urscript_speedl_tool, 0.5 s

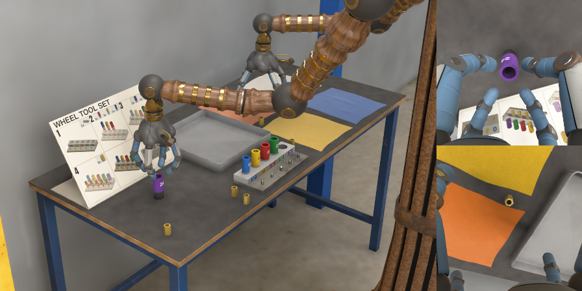R 169 1031 2362, 0 100 0, -88 0 -47, 195, tips 0 -110 179, 146 0 157, 0 109 179, -146 0 157. L -200 1058 1821, 1 100 0, -25 0 -97, 58, tips 0 39 179, 39 0 178, 0 -39 179, -39 0 178. Base. Camera 1166, 0 47 88, 100 0 0

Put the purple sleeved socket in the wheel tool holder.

speedl(in_tool([0.000, 0.000, 0.000, 0.00, 0.00, 0.00]), a=5) # right
rq_move(0) # right
set_thumb([0.000, 0.000, 0.000]) # right
set_index([0.000, 0.000, 0.000]) # right
set_middle([0.000, 0.000, 0.000]) # right
set_ring([0.000, 0.000, 0.000]) # right
speedl(in_tool([-0.001, 0.001, 0.026, 0.00, 0.00, 0.00]), a=5) # left
rq_move(180) # left
set_thumb([0.000, 0.000, 0.000]) # left
set_index([0.000, 0.000, 0.000]) # left
set_middle([0.000, 0.000, 0.000]) # left
set_ring([0.000, 0.000, 0.000]) # left
set_base([0.000, 0.000, 0.000])
